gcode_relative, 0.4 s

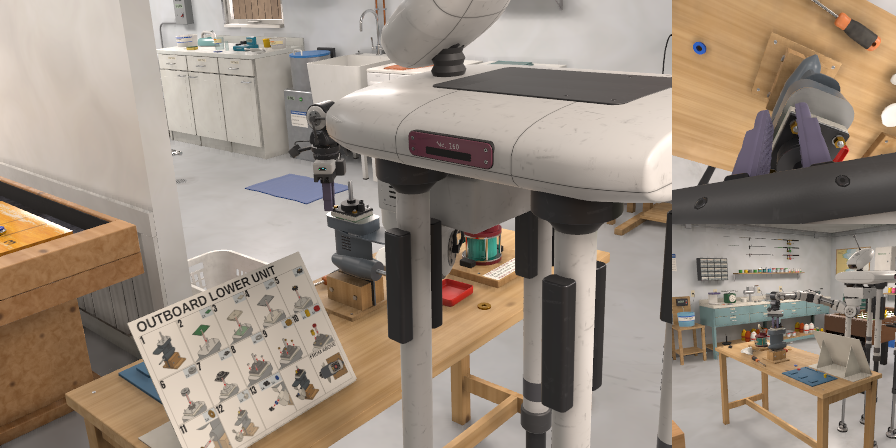R 787 -247 279, 1 0 -100, 63 -78 0, 22. Base. Camera -610 892 858, 73 -60 -33, -66 -75 -7

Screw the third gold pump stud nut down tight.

G91 G1 X4.5 Y6.8 Z0.1 A0.0 B0.0 C0.0 S22.0
M100 (base) 0.0 -0.1 -0.1
